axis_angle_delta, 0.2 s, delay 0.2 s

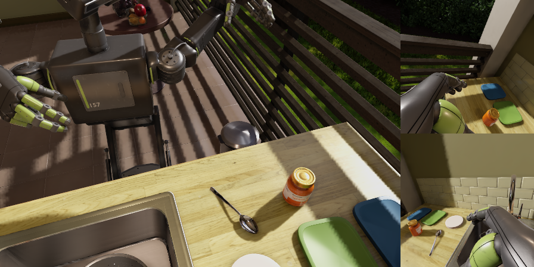R 360 -32 337, -4 73 -68, 96 22 18, 96, tips 15 -12 123, 24 105 124, 6 106 125, -10 40 69, -22 39 63. L 183 423 411, 79 1 -61, 5 -100 4, 96, tips 15 12 123, 21 -106 124, 4 -106 125, -13 -107 122, -28 -104 102. Camera 828 183 706, -68 12 -73, 18 98 -1

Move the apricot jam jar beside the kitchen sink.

right position: 0.0 0.0 0.0; thumb: 0.0 0.0 0.0; index: 0.0 0.0 0.0; middle: -0.1 0.0 0.0; ring: 0.0 0.0 -0.2; little: 0.0 0.0 -0.3
left position: 1.0 0.9 -1.2; rotation: -0.03 -0.39 -0.92 2.1
